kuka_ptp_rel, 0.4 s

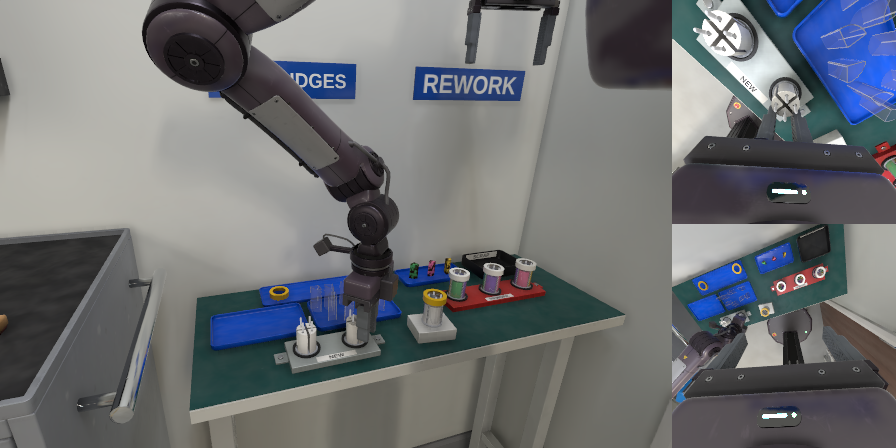R joints 153 -5 -137 100 -25 54 -160, 443 30 496, 0 0 -100, 0 -100 0, 110. L joints 44 57 -93 98 -48 -29 -1, 325 264 42, 1 0 -100, 85 -53 0, 20. Torso joints 924. Base. Camera -216 367 439, 94 -8 -34, -8 -100 2

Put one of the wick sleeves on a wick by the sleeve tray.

R: PTP_REL {A1 0.01, A2 0.06, A3 -0.04, A4 0.05, A5 0.01, A6 -0.02, A7 -0.04}
L: PTP_REL {A1 0.02, A2 -0.05, A3 0.00, A4 0.00, A5 -0.06, A6 -0.04, A7 0.06}
L: GRIP(25.4)
